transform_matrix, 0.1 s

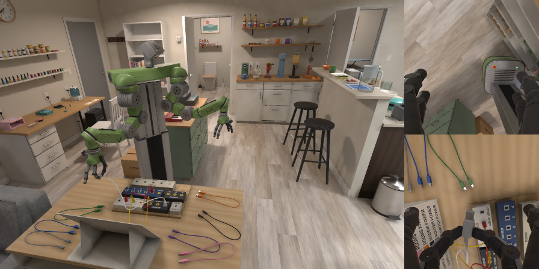R 289 -519 1042, -8 -5 -100, -56 83 0, 126, tips 18 -83 142, 18 82 143, -18 6 142, -18 -19 147. L 363 385 1045, 0 0 -100, 0 -100 0, 126, tips 18 74 147, 18 -74 147, -18 -74 147, -18 74 147. Base. Camera 1510 -673 1775, -73 54 -43, 61 79 -4
right matrix: -0.823 -0.562 -0.079 0.289 -0.560 0.827 -0.050 -0.519 0.093 0.003 -0.996 1.042; gripper: 0.126; thumb: 0.018 -0.083 0.142; index: 0.018 0.082 0.143; middle: -0.018 0.006 0.142; ring: -0.018 -0.019 0.147
left matrix: 1.000 -0.001 -0.002 0.363 -0.001 -1.000 0.000 0.385 -0.002 0.000 -1.000 1.045; gripper: 0.126; thumb: 0.018 0.074 0.147; index: 0.018 -0.074 0.147; middle: -0.018 -0.074 0.147; ring: -0.018 0.074 0.147
base: 0.000 0.000 0.000

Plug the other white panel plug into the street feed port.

right matrix: -0.823 -0.562 -0.079 0.289 -0.560 0.827 -0.049 -0.520 0.093 0.004 -0.996 1.042; thumb: 0.018 -0.084 0.142; index: 0.018 0.082 0.142; middle: -0.018 -0.015 0.130; ring: -0.018 0.003 0.139
left matrix: 1.000 -0.001 -0.001 0.362 -0.001 -1.000 0.000 0.384 -0.001 0.000 -1.000 1.046
base: 0.001 0.002 0.000
